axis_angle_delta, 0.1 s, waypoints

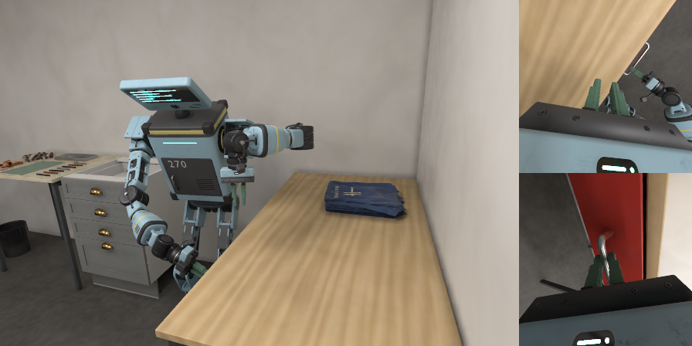R 481 233 741, 9 89 -45, 4 45 89, 12. L 454 375 1035, 9 2 -100, 24 -97 0, 18. Base. Camera 1434 734 1448, -92 -26 -29, -26 96 -5

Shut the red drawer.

right position: 0.6 0.6 -0.2; rotation: -0.31 -0.33 -0.89 1.1; gripper: 0.0
left position: 0.0 0.0 -0.2; rotation: -0.44 0.90 -0.06 0.1
base: 0.0 0.0 0.0
